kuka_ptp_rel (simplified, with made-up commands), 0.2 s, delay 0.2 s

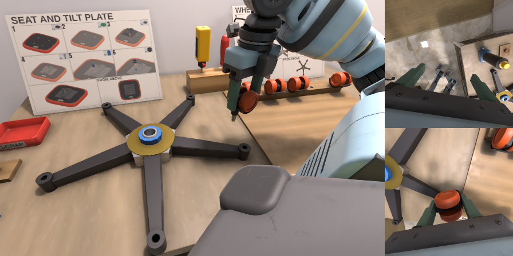R joints -49 89 115 125 110 -113 56, 341 -430 132, 1 3 -100, -30 -95 -3, 57. L joints 160 43 -89 86 -65 115 -105, 502 265 275, 0 0 -100, 44 -90 0, 110. Torso joints 273. Base. Head -52 40. Camera 206 -67 362, 47 -60 -65, -79 -62 0

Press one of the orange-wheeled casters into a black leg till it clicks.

R: PTP_REL {A1 6.81, A2 8.63, A3 -8.21, A4 2.10, A5 1.45, A6 4.04, A7 -2.00}
R: GRIP(47.1)
L: PTP_REL {A1 0.68, A2 -0.05, A3 -0.68, A4 -0.11, A5 0.38, A6 -0.20, A7 -0.17}
SET_torso({t1 -1.3})
